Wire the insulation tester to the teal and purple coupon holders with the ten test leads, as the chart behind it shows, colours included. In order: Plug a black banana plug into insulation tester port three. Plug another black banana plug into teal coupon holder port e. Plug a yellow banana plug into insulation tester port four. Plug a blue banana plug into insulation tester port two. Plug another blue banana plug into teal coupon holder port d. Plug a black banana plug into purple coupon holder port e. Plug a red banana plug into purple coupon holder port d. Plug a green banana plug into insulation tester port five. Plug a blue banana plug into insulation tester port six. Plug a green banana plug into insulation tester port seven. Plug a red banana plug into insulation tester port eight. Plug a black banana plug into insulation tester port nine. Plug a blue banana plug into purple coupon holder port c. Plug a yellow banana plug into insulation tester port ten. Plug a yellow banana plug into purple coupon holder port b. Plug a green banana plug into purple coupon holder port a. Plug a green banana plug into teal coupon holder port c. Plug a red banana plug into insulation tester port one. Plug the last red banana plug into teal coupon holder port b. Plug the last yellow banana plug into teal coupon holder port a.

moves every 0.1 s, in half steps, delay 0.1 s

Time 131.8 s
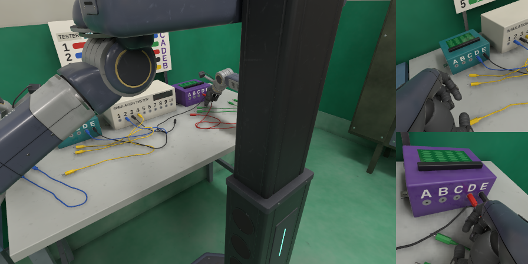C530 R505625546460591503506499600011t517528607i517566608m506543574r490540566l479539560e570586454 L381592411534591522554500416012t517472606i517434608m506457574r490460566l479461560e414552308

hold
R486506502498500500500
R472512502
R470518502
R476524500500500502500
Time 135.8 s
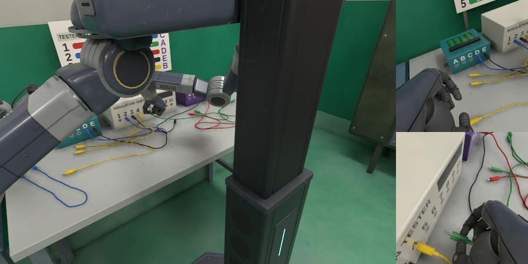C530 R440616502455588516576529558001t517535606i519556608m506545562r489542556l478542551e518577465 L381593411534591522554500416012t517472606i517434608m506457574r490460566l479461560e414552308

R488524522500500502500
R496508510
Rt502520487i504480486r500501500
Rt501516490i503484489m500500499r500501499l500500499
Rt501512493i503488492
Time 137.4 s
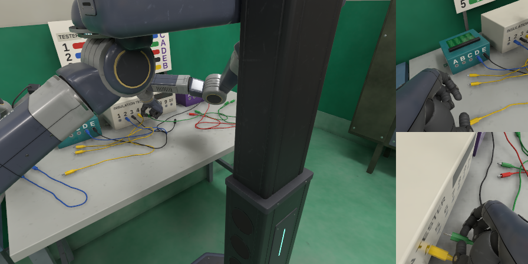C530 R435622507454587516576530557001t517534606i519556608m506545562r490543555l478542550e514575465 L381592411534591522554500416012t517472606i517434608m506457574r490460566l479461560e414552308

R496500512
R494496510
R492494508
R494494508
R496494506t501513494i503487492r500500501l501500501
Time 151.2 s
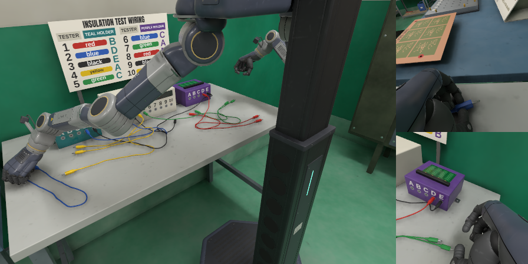C530 R554592563470591473433500574011t518528606i517566608m506543574r490540566l479539559e616585498 L338632413465591520551501586001t518466605i519444607m507457573r490460565l478461559e439565394

L502482498t502479488i504520487m500500497r500500497l501499497
L504464502t502481489i504518488m500500497
L522442518498504502500t501485492i503515491m500500497r500500497l500500498e505494466
L547430535496506502500t501490495i502511494m500500497r500499497l500500498
L573442557494508504500m500500497l500500498
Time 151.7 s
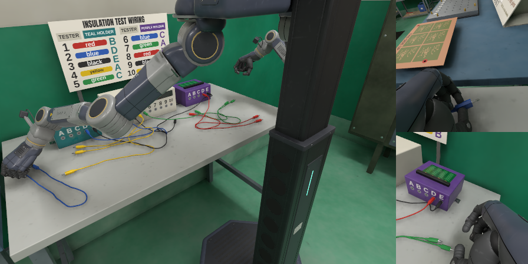C530 R554592563470591473433500574011t518528606i517566608m506543574r490540566l479539559e616585498 L340625415464591520552502586000t518465606i519444607m507457568r490460560l479460554e440564389

L593462574492510504500t502488493i503513492m500500497r500499497l500499498
L603472584490510506500t502485492i503515491m500500497l500499498e522524496
L605476584490510506500t502483490i504517489m500499498r500499498e514520504
L605480584490510506500t502481488i504518487l500499499e510520516
L605486584490510506500t503479487i505520486m500498499r499499499e508522528
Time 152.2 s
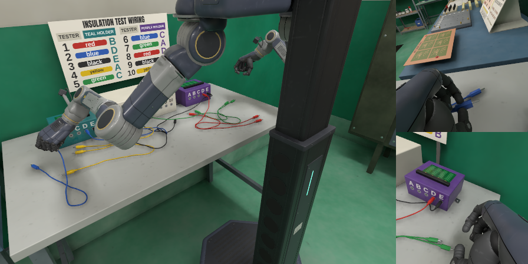C530 R554592563470591473433500574011t518528606i517566608m506543574r490540566l479539559e616585498 L364613435461591516558511581000t518465606i519444608m507456563r490459557l478459551e446570384

L605492584492512506500r499499499e505520536
L607496586492512506500e501518546
L607498586492510506500r500499500e499516558
L605500586492510506500e501516568
L605502584490512508500e503514576
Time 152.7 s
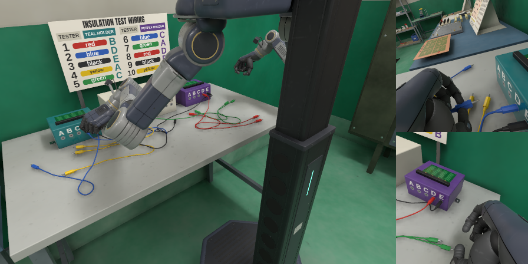C530 R554592563470591473433500574011t518528606i517566608m506543574r490540566l479539559e616585498 L393611458457589513565521573001t518465606i519444608m507455562r490457556l478458551e447575395

L605502582490512508500e505512582
L601502582492510508500e513512588
L599502582494510506500t502481488i504518487e557540585
L595504578494510506500t502485491i503515490m500500498r500499498l500499499e601564576
L593508570494510508500t501489494i502511494e613556568
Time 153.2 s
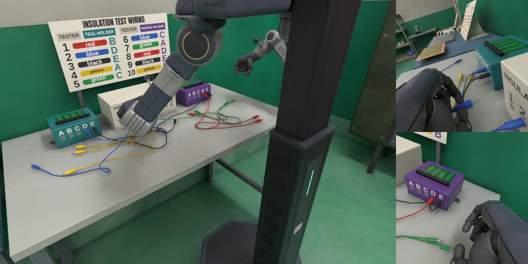C530 R554592563470591473433500574011t518528606i517566608m506543574r490540566l479539559e616585498 L420611482451587511570532564001t518465606i519444608m507455562r490457556l478458551e453581417

L591510571494510508500t502487493i503512492m500500499r500499499e597532566
L587514577494510508500t502485491i503514490m500500501e579510573
L561526573496508506500t503483490i504516489r500500501e557498567
L521536564498506504500t503481488i504518488l501501501e531488555
L493540548t503479486i505519486
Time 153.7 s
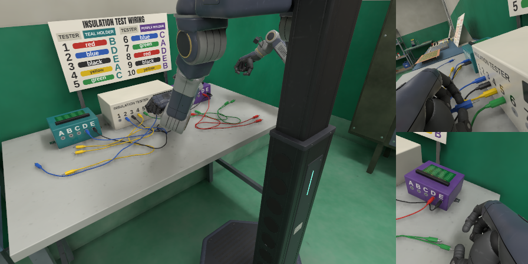C530 R555592563470591473433500574011t518528606i517566608m506543574r490540566l479539559e616585498 L443615502446584509572540556001t518465606i519444607m507454562r490456555l478457550e477589436

L483534532
L484520516
L494506506t503479487
Lt502481489i504518488
Lt502485492i503514491r500500499l500499499
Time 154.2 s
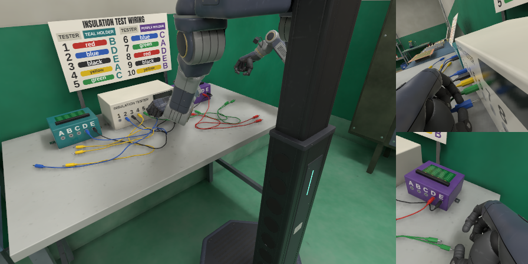C530 R554592563470591473433500574011t518528606i517566608m506543574r490540566l479539559e616585498 L440623511446583509573541555001t518465606i519444608m507454562r490456556l478458551e479585444

Lt501490494i502510494m500500499
Lt501491495i502509495
L498500496m500501500
L496500496m500500501l500501501
hold
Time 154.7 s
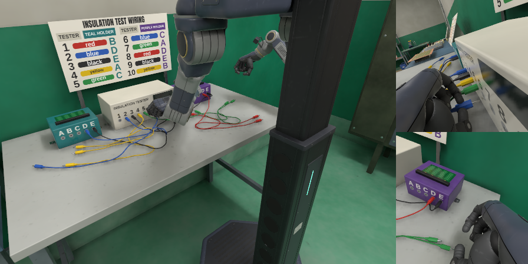C530 R554592563470591473433500574011t518528606i517566608m506543574r490540566l479539559e616585498 L440623511446583510573541555001t518465606i519444608m507455561r490456555l478457550e479586444

hold
hold
hold
L496494500
L494490504500502500500
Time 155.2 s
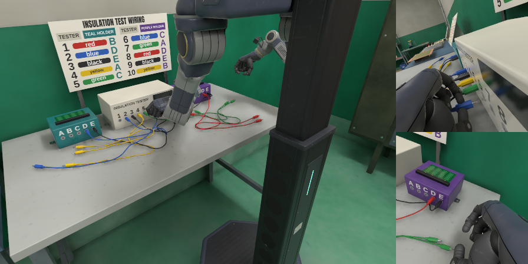C530 R554592563470591473433500574011t518528606i517566608m506543574r490540566l479539559e616585498 L440623511446583510573541555001t518465606i520444608m507455562r490456555l478458551e479586444

L492492506
L494496508
L494498510
L496498510
L498500508502500500500t502488494i501512493r500500501
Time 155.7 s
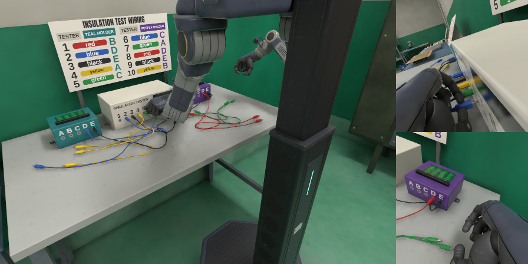C530 R554592563470591473433500574011t518528606i517566608m506543574r490540566l479539559e616585498 L438622513446583510573541555001t517465606i520444608m507455562r490456555l478458551e478584446

Lt503486492i502514491
Lt503484491i502516489
Lt503482489i501518487l501500500
Lt504480488i504519487
Lt504479487i505520486
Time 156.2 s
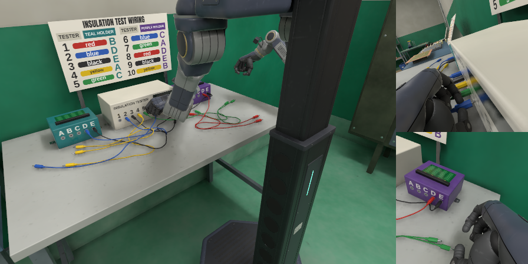C530 R554592564470591473433500574011t518528606i517566608m506543574r490540566l479539559e616585498 L438622514446583510573541555001t518465606i519444607m507455562r490456556l478458551e478584447

hold
hold
L496496504500498500500
L492494508500496500500
L490494514502494500500
L490496516502494500500
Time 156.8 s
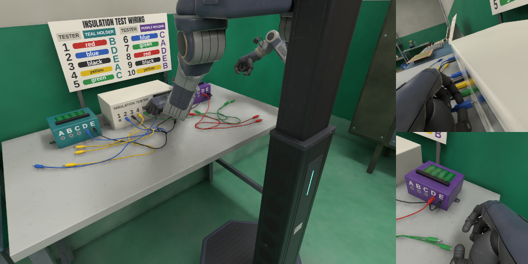C530 R555592563470591473433500574011t518528606i517566608m506543574r490540566l479539559e616585498 L438622514446584509572541556001t517465606i519444608m507455562r490456556l478458551e478583448

L488496516
L486498516
L490496514
L488496514t505480487
L488496514
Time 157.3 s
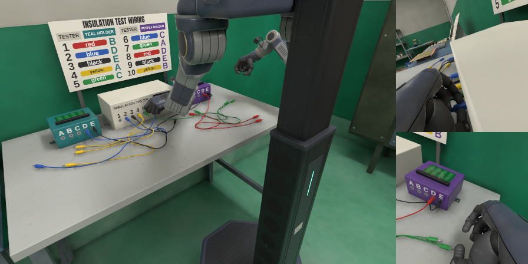C530 R555592563470591473433500574011t518528606i517566608m506543574r490540566l479539559e616585498 L437622516446584507570541558000t516464605i519444608m507455562r490456556l478458551e479580452

hold
L492496506502504500500
L498498498502506500500
L500498494500506500500
L502498492500506500500
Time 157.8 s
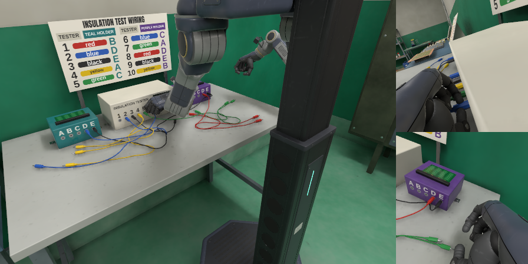C530 R554592563470591473433500574011t518528606i517566608m506543574r490540566l479539559e616585498 L437622516446583509571541557000t516464605i519444608m507455562r490456556l478458551e479581450

L502498492
Lt503481488i504519487
Lt502485491i503515490m500500499r499500499
Lt502487492i503514491
R504498498 Lt501489494i502512493m499500500
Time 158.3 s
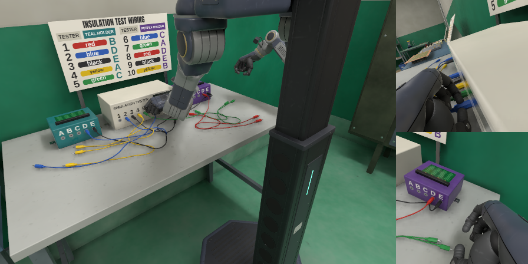C530 R554592564470591473433500574011t518528606i517566608m506543574r490540566l479539559e616585498 L437622516446583510573541555001t517465606i519444608m507455562r490457556l478458551e478583448

R524496502500494500500 Lt500496498i500504498m500500501r501500500
R548492505500484500500 L502496494t500501500i499500500
R580490511500476500500 L508482496t500502500i499498500
R600488514500470500500 L518466492502500498500t500503499i500497499
R588488513500474500500 L536452477510502488500t500504499i500496499
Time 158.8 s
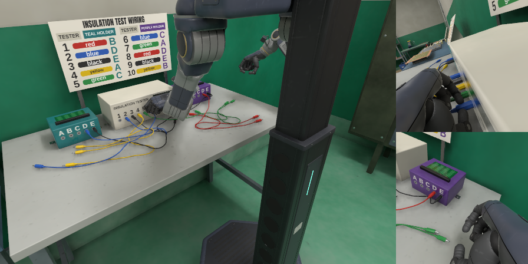C530 R565591565473591470426500567011t518528606i517566608m506543574r490540566l479539559e620582500 L438620515446583510573541555003t517467606i518443608m507455562r491457555l478458551e478583448

R562490509500482500500 L551446461518506478500t500505501i499492500m500501505r500503503l501502502
R530494502500490500500 L574462483516520478500t500503501m500502507r500502506l500502505
R508496498 L594486520510536484500m500502507r499501504e512510486
L607500546506546488500m500501507r499501503
L609504554504548490500r499501505l501501504
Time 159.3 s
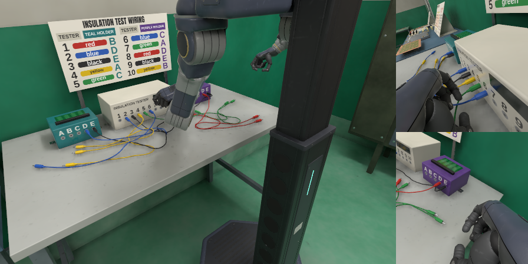C530 R580589567477591466416500555011t518528606i517566608m506543574r490540566l479539559e625576504 L456610514462589526586523546011t517472606i518434608m507457569r491459560l478460555e480588439

L611502554502550490500r500501505l501501504
L609500554502550490500r500500504
L607500554502548490500
L607500554500548490500m500500501e510486530
L607504554500548490500e509484532
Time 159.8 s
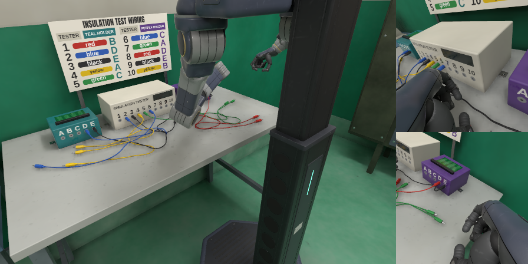C530 R580590568477591466416500555011t518528606i517566608m506543574r490540566l479539559e625576504 L487611530487591540599514503011t517472606i518434608m507457574r490460566l479461559e485587443

L607508554500548488500e513482532
L607514554498548490500
L605520554498548490500
L597530550498544490500
L583538543498538492500
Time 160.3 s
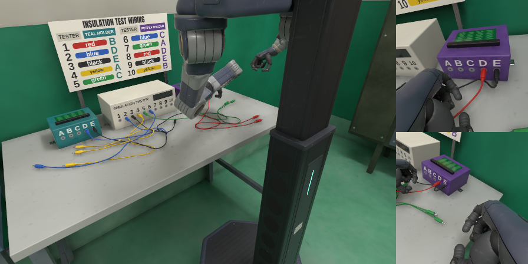C530 R580590568477591466417500555011t518528606i517566608m506543574r490540566l479539559e625576504 L518615546513592538591504458011t517472606i518434608m507457574r490460566l479461559e489582453

L550542525498526494500
L518542508
L502528500
hold
hold
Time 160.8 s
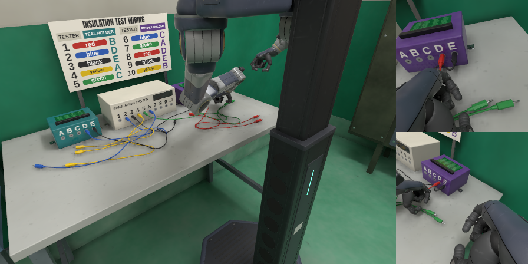C530 R580590568477591466417500555011t518528606i517566608m506543574r490540566l479539559e625576504 L531625552524592532581500441011t517472606i518434608m507457574r490460566l479461559e494580456

hold
hold
hold
R498498496
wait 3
L504504514500502500500
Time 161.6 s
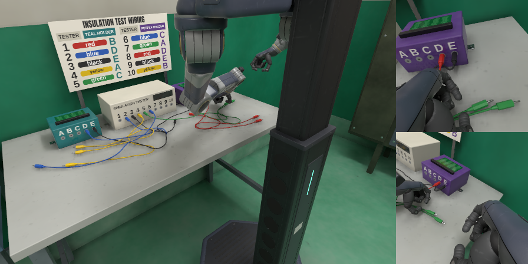C530 R579590568477591466417500555011t518528606i517566608m506543574r490540566l479539559e625576504 L531625552524591533581500442011t517472606i518434608m507457574r490460566l479461559e494580456

L510512530
L510518530502502500500
L508520520
L500514510500498500500
L494506504500494500500
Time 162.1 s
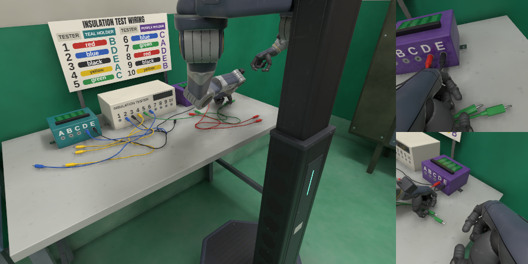C530 R579590568477591466417500555011t518528606i517566608m506543574r490540566l479539559e625576504 L533629558524591533580500440011t517472606i518434608m507457574r490460566l479461559e498577460

L492504502500492500500
L492502502502490500500
L492500502502488500500
L492502502500488500500
L492502502500488500500
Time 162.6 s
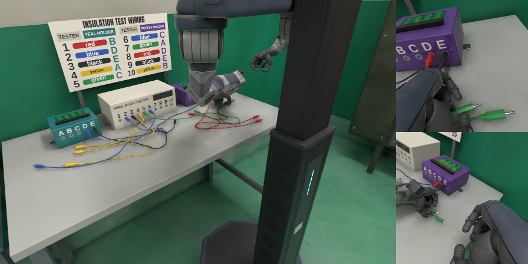C530 R579590568477591466417500555011t518528606i517566608m506543574r490540566l479539559e625576504 L531631560521591535585500447011t517472606i518434608m507457574r490460566l479461559e500575462

L492504502500488500500
L492504502500488500500
L492506500500488502500
L494506498500492502500
Lt500501501
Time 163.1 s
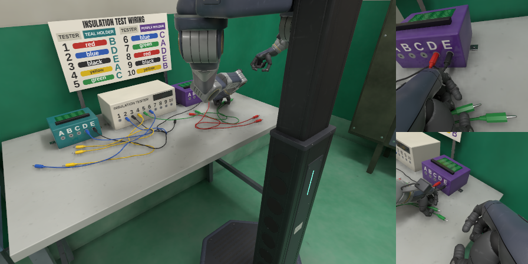C530 R579590568477591466417500555011t518528606i517566608m506543574r490540566l479539559e625576504 L530631562518591537590500457011t517472606i518434608m507457574r490460566l479461559e504572464

hold
hold
Lt500496501i500505500
hold
Lt500497501i501505500
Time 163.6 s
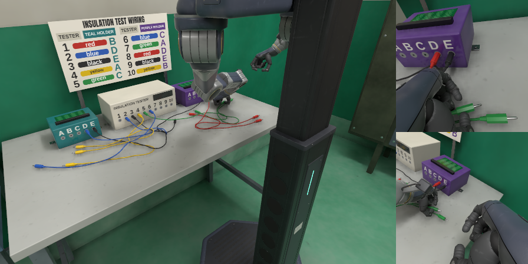C530 R579590568477591466417500555011t518528606i517566608m506543574r490540566l479539559e625576504 L530631562517591537591500458010t518471606i518436608m507457574r490460566l479461559e505572465

Lt500502501i501505500
Li501505500
Li500505500
L498504498t499501501i500505500
Li501505500
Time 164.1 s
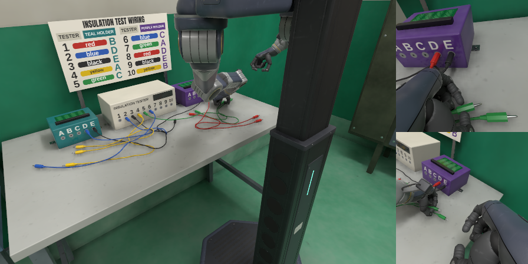C530 R579590568477591466417500555011t518528606i517566608m506543574r490540566l479539559e625576504 L529631562517591537591500458006t518471606i519444608m507457574r490460566l479461559e505572465

Li501505499
Li500503499
Lt500491498i501508495m500500498r500500499l500499499
Lt501483493i503515489m500500497r500500497l500500498
Lt502476488i505520484m500500497l501500497
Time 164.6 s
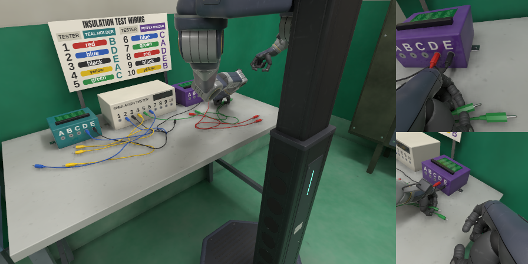C530 R579590568477591466417500555011t518528606i517566608m506543574r490540566l479539559e625576504 L529631562517591537591500458003t518470606i519447608m507457573r490460565l479461559e505572465

Lt502477487i505522483m500500497r500500497l501499497
L496498496t502477486i506523482m500500497r500500497
L496482496t502477485i506524481m500500497l501499498
L488458490500496502500i506524480m500500497r500500497l500500498
L474430478502490504500t501480487i505522483m500500497l500500498e466504497
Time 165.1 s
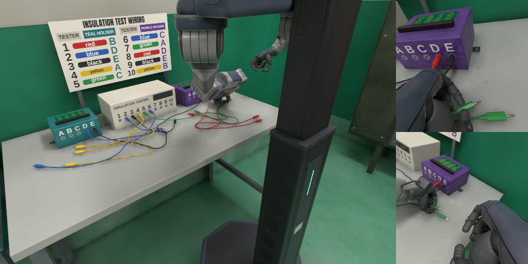C530 R579590568477591466417500555011t518528606i517566608m506543574r490540566l479539559e625576504 L529630562517591537591500458001t519467608i519446610m507457569r490460561l479460555e504572465

R500498494 L449428459504478508500t501485491i504518487m500500497r500499497l500500498
L421444437504466512500t501483489i505520485m500500497r500499497l500499498
L403460426504460516500t501481487i505521483m500500497l500499498
L397470422502458518500t502479486i506523481m500499498r500499498
L397480422500456518500t502477484i506525479l500499499
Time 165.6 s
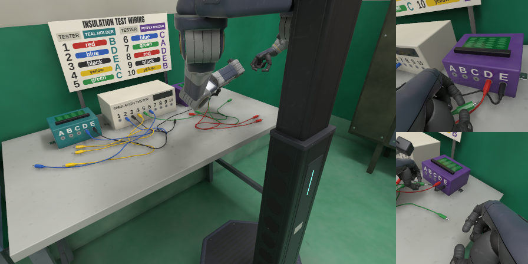C530 R579590567477591466417500555011t518528606i517566608m506543574r490540566l479539559e625576504 L509613547496591542598511485001t518467608i518446610m507457564r490459557l478459552e493577459

L397488422500454518500m500499499r499498499e470518472
L395494422498454518500
L393498422496456518500
L393502420496456518500
L395504420494454518500
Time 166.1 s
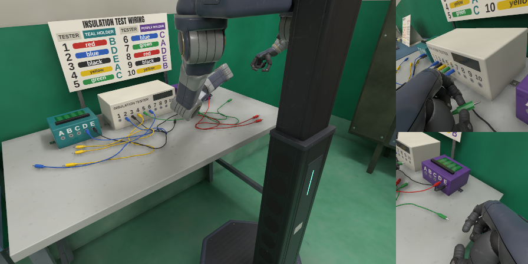C530 R579590568477591466417500555011t518528606i517566608m506543574r490540566l479539559e625576504 L479611526466588533593527525001t519467608i519446610m507455563r490457556l478458551e485584450

L397508426492456516500e500518470
L397516434492458514500e512518474
L411526457494466512500e508506492
L434536495496480508500
L456540519
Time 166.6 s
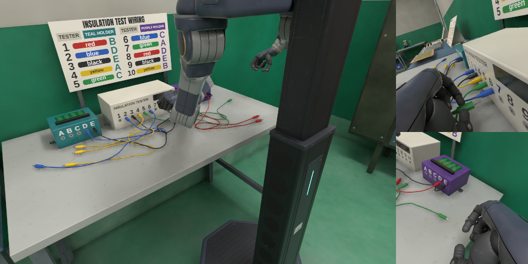C530 R579590567477591466417500555011t518528606i517566608m506543574r490540566l479539559e625576504 L452615510447584512575540554001t519467608i519446610m507455563r489457556l478458551e484588442

L472534526
L484522518500500500500
L492508506
Lt502478485i506523480
Lt501483488i505520484m500499499r500499499l500500499
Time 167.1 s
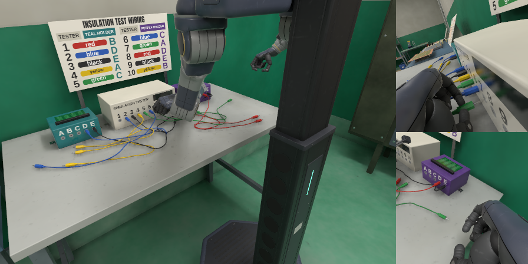C530 R579590568477591466417500555011t518528606i517566608m506543574r490540566l479539559e625576504 L446622515446583510573541555001t519467608i519446610m507455563r489457556l478458551e484584448

Lt501487492i504516488m500499498l500499499
Lt500489493i503515490m500499499l500500499
hold
Lm500500501l501500501
L500498500
L498494504
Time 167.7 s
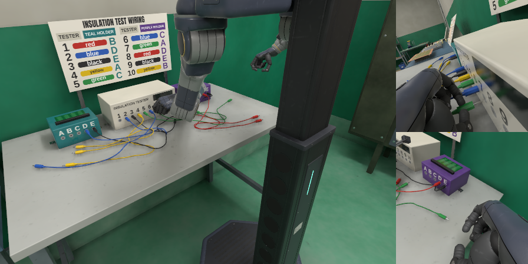C530 R579590568477591466417500555011t518528606i517566608m506543574r490540566l479539559e625576504 L446622515446583510573541554002t519467608i519446610m507454562r490456555l478458550e484584448

L496492506
L494496508
L492498508
L490496508
L492496508t500486492i503517488r500501501l500501500
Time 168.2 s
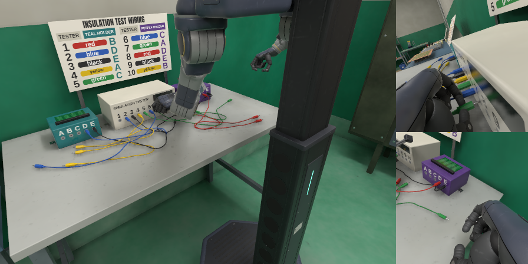C530 R579590568477591466417500555011t518528606i517566608m506543574r490540566l479539559e625576504 L446621517446583510573541555002t518467608i519446610m507454562r490456555l478458551e484583450

Lt501484490i504519486
Lt502482489i504521484
Lt502480487i505522482
Lt503478485i506524480
Lt503477484i506525479
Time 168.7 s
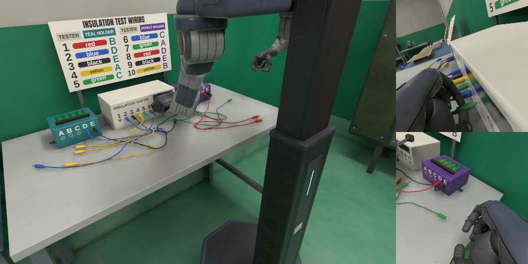C530 R579590568477591466417500555011t518528606i517566608m506543574r490540566l479539559e625576504 L444621518446583510573541555002t518467607i519446610m507454562r490457556l478458551e484582451

L498498502
L496496508500498500500
L494496514
L492496516502496500500
L490496518
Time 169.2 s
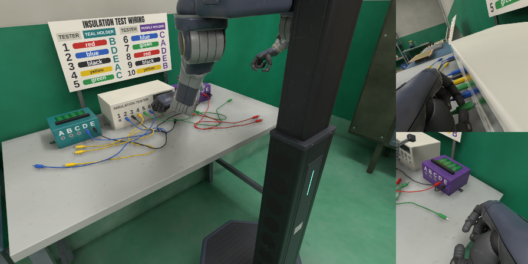C530 R580590567477591466417500555011t518528606i517566608m506543574r490540566l479539559e625576504 L444621519446584509572541555001t518466607i518446610m507454562r490457556l478458551e484581453

L488496520
L490496516
L490496516
L488496516
hold
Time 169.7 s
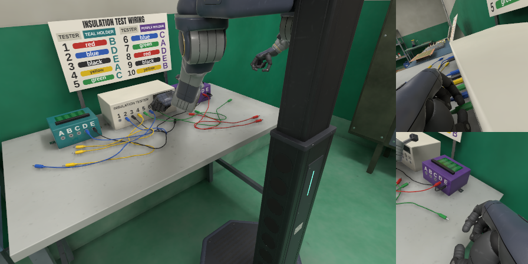C530 R580590567477591466417500555011t518528606i517566608m506543574r490540566l479539559e625576504 L443621520446584508571541557001t516466607i518445611m507454562r490457556l478458551e485579456

L492498512
L496498504502506500500
L500498498502508500500
L502498494500506500500
L504498492500504500500
